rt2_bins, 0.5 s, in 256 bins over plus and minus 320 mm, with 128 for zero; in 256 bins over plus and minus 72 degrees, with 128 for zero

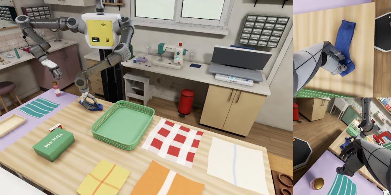R 438 -303 1032, 0 1 -100, 27 96 1, 37, tips 14 24 134, 25 77 135, 7 78 135, -11 78 131. L 601 50 897, -19 67 -72, -19 70 69, 5, tips 17 -40 134, 25 -61 136, 7 -62 136, -11 -62 132. Base. Camera 1618 494 1658, -83 -5 -55, -7 100 2

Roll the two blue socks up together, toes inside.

0 128 128 128 128 128 128 163 128 128 128 128 128 128 128 128 128 128 128 128 129 125 131 126 127 128 198 128 130 128 128 128 128 128 127 127 128 126 128 128 128 128
